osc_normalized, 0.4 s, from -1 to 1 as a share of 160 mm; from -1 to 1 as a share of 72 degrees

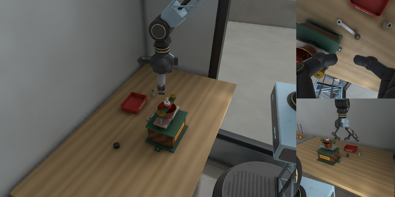R 630 21 184, 1 1 -100, 27 -96 0, 33, tips 0 -29 158, 30 124 157, 0 27 160, -30 125 157. Camera 366 763 767, 32 -70 -63, -93 -37 -6

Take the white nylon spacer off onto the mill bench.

[-0.084, 0.156, 0.136, -0.001, -0.004, 0.220, 0.56, 0.000, 0.000, 0.000, 0.000, 0.000, 0.000, 0.000, 0.000, 0.000, 0.000, 0.000, 0.000]
